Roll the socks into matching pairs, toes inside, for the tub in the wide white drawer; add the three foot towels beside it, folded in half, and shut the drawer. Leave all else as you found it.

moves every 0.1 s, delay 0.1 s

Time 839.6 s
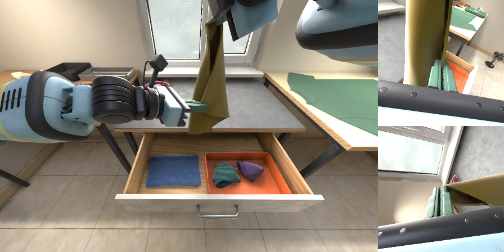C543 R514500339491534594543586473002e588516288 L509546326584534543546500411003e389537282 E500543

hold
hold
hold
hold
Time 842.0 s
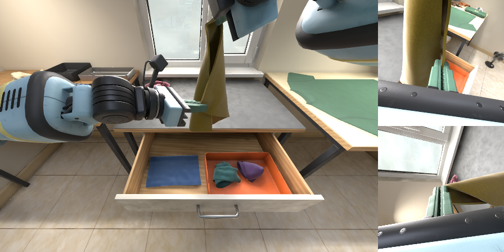C543 R514500339491534594543586473002e588516288 L509546326584534543546500411003e389537282 E500543

hold
hold
hold
hold
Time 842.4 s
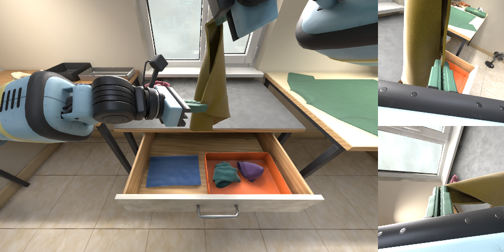C543 R514500339491534594543586473002e588516288 L509546326584534543546500411003e389537282 E500543

hold
hold
hold
hold
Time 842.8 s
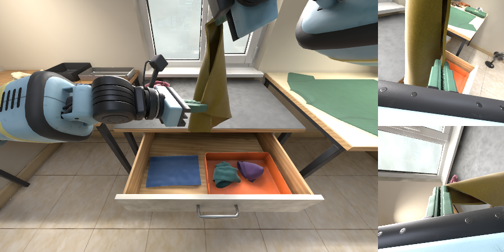C543 R514500339491534594543586473002e588516288 L509546326584534543546500411003e389537282 E500543

hold
hold
hold
hold
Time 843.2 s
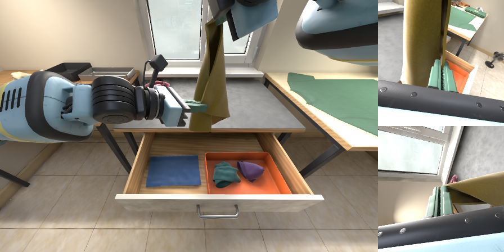C543 R514500339491534594543586473002e588516288 L509546326584534543546500411003e389537282 E500543

hold
hold
hold
hold
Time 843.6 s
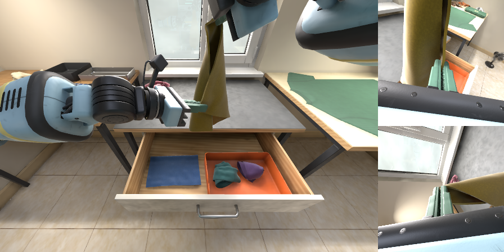C543 R514500339491534594543586473002e588516288 L509546326584534543546500411003e389537282 E500543

hold
hold
hold
hold
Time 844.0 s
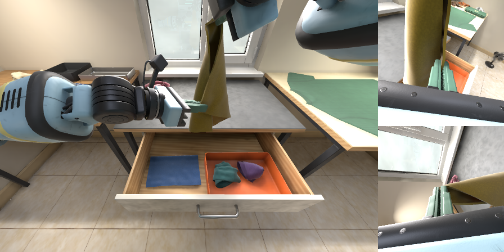C543 R514500339491534594543586473002e588516288 L509546326584534543546500411003e389537282 E500543

hold
hold
hold
hold
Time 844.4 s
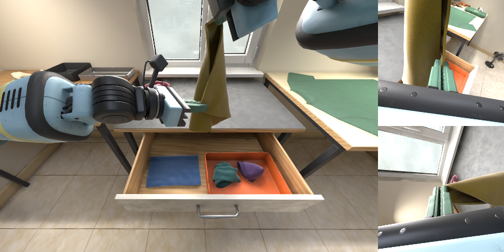C543 R514500339491534594543586473002e588516288 L509546326584534543546500411003e389537282 E500543

hold
hold
hold
hold
hold
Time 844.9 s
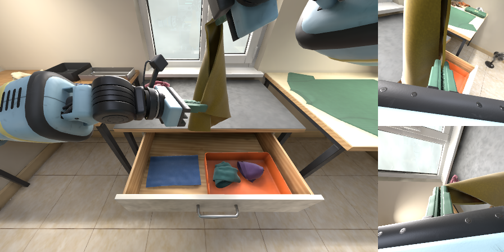C543 R514500339491534594543586473002e588516288 L509546326584534543546500411003e389537282 E500543

hold
hold
hold
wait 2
R500502500498499503500 L499500500
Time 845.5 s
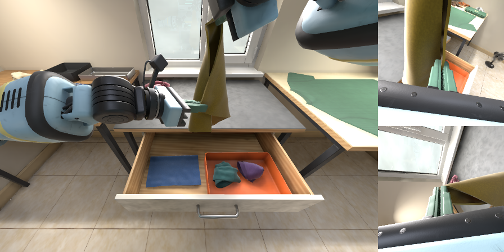C543 R514500339491534594543586473002e588516288 L509546326584534543546500411003e389537282 E500543

R499503500495499506500 L498500500501499500500
R499505500493498508500 L498501500502499500500
R498506500491498510500 L497501500502499499500
R498507500489498512500 L496501500502498498500
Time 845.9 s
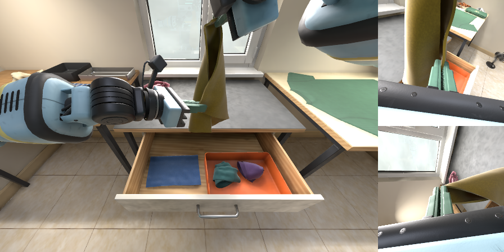C543 R514501339486539591538587468002e589518289 L508546326583533544546501411003e389537282 E500543

R498507499488498512500 L496500500502498498500
R498508499488498512500 L497500499502499499500
R498507499488499513500 L497501499502499499500
R498507499488499513500 L496501500502499498500
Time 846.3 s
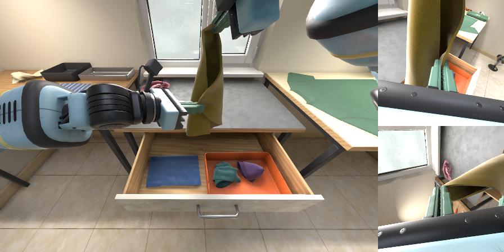C543 R513505339474552581521585452002e589524290 L506546326583530547549503413003e387541280 E500543

R498506499488499512500 L495500500502499497500
R498506499488499512500 L495500499
R497506498487499512500 L496500499501500498500
R498506498487499512500 L497501499501500497500
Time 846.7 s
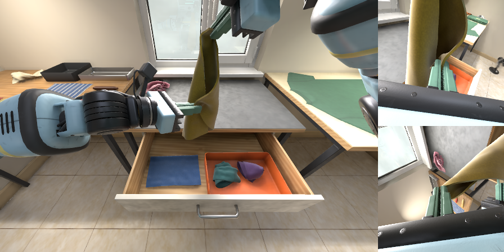C543 R512508338462560570507577437002e588528291 L504546325583526549550504413003e385544279 E500543

R498505499488499512500 L496501500501500497500
R498505499488499512500 L495500500501500497500
R498505498487500513500 L496500499501500497500
R497505498487499513500 L496501498501500497500
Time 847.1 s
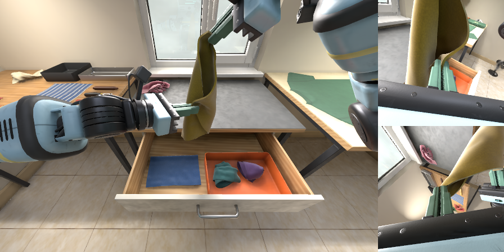C543 R511510338451564559496566425002e588532291 L503547325584522549550503413003e383546277 E500543

R497505498488499512500 L496501499501500497500
R498505498488499512500 L495500499501500497500
R498505498488499512500 L495500499501500498500
R497505498488498513500 L496500499501500498500
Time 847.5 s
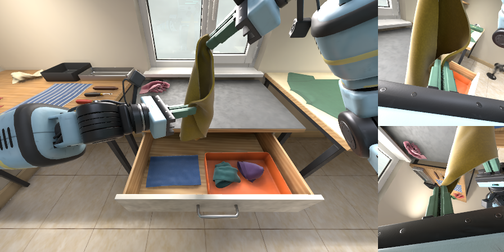C543 R510512337438564546486549414002e588537292 L501547325585517549550502413003e382550275 E500543

R497504498488498513500 L495501499501501497500
R498504498488499512500 L495501499500501497500
R497504497488499513500 L495500499500501497500
R497504497488499513500 L495500498500502497500
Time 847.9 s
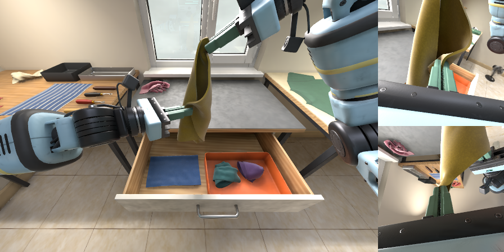C543 R509514336426558534481529406002e588544292 L499547324586514549549501413003e379551273 E500543

R498504498488500513500 L494501498500502497500
R498503499488500513500 L494501499500502497500
R498503498488500513500 L494501498500502498500
R498503498488501512500 L494501499500502498500
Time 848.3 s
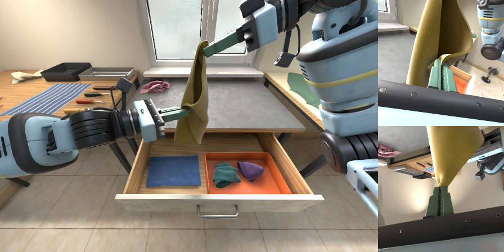C543 R508515335414545522477505403002e588554290 L496548323588509546546499411003e376552270 E500543

R498503498488501512500 L495501498500502498500
R498502499491501510500e504512496 L496501498500502499500
R499502500494501507500e508505496 L497500499
R496499496496499505500e524487494 L497500499500501500500
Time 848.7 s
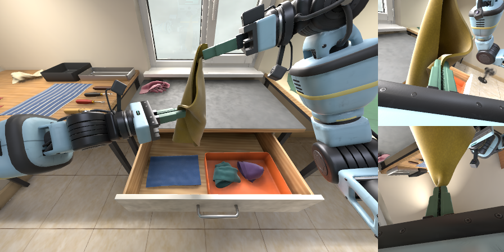C543 R507516334408535518477488404002e588559289 L494548323590508544544498410003e375550268 E500543

R495500496495499505500e545467487 L498501499
R502502501492502507500e546467483 L497501499500502500500
R505504502489503510500e532482485 L496501498500503500500
R502504500488503511500e524488487 L495501498500503500500
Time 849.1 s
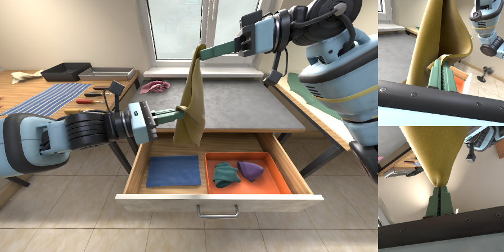C543 R506517334405529516477477405002e603550284 L493548322590508542542498409003e373548268 E500543

R499503500487503511500e521487487 L494502498500503500500
R500501500487503512500e518487488 L494501498500503501500
R500502500487504512500e514491490 L495502498500504502500
R500503500486504511500e512494491 L495503498500504502500
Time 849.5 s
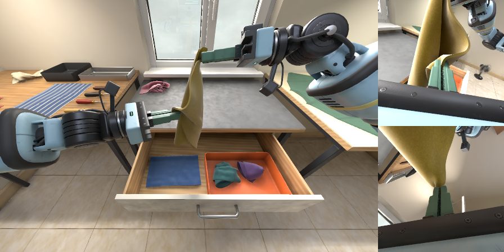C543 R506518333402515516479456413002e612544279 L490549322592508538538498408003e372540266 E500543

R499503499486503510500 L494502498501503502500
R499503500486504510500 L494503498501503503500
R499503500486504510500 L495503499501504504500
R500502500486504509500 L495502498501504505500
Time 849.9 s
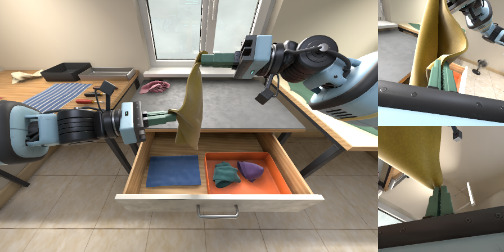C543 R506519333402502521484433427002e617541275 L488550321594511533533501405003e372526265 E500543

R500503499486504509500 L495503498501504505500
R500503499486505509500 L495503498501504505500
R500504500486505508500 L495504499501504506500
R499503500485505507500 L495504498501504507500
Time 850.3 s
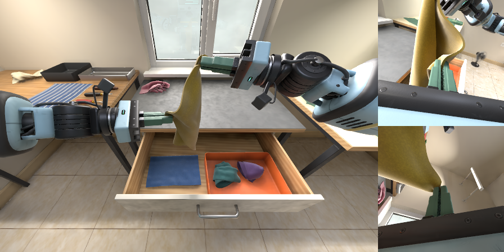C543 R506521333404494528489418444002e620539273 L485551320595517527527505404003e374516264 E500543

R499504499485505507500 L494504498501504507500
R500504499485505507500 L493503499501504507500
R500505499484505506500 L494504499501504508500e506482497
R500506499484505505500 L494504498501504508500
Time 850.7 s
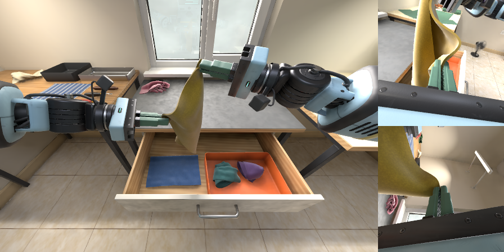C543 R505522333407491536494407463002e621537271 L483552319594525523521509403003e376509263 E500543

R500507499484505505500 L493504498501503508500
R500507499484505504500 L492504498501502509500e505484495
R500508498484505503500 L491504498501503510500e501492495
R499508497483505503500 L491505498500503510500e497499496
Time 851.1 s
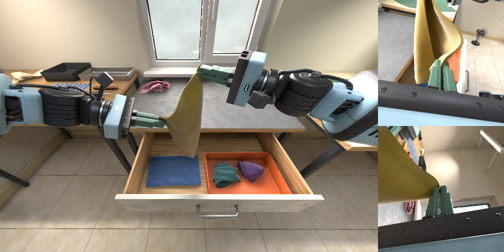C543 R505525332411494544499401487002e622533270 L480554318591537519516512402003e378502261 E500543

R499509497483504502500 L490505498500502510500e495503496
R500510496483504501500 L490504498501501511500e494503495
R500511496483504501500 L490504498501501511500e495503496
R500511495483504500500 L489504498500501512500e497501497
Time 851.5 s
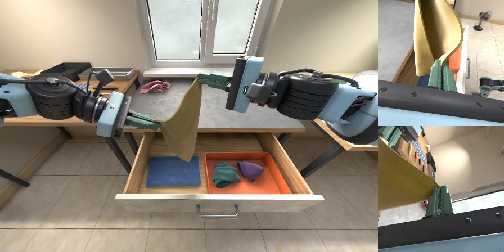C543 R505529331414504551503401512002e622528269 L476556317585550517510515402003e377503259 E500543

R499511495483504499500e498490499 L489505499500501512500e497500497
R499511495483504499500e498492500 L489504499501500512500e498500498
R499513495483504499500e497490500 L489504499501500512500e498500498
R499512494483503498500e497489500 L489504498500500511500e500499499
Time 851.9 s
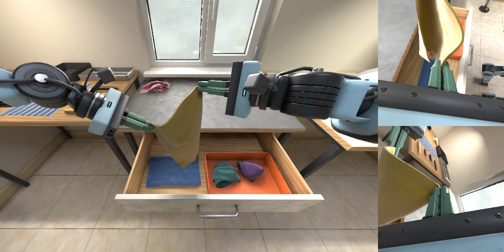C543 R505535329418520553504408540002e621523269 L471558317573566517506518402003e375503258 E500543

R499512493483503498500e496491501 L489504499500500511500e501498500
R499512494483503497500e496492502 L490504499500500511500e502498501
R499513493483502496500e495492503 L490504499500500511500e503497501
R498512493483502495500 L490503499500499512500e503498502
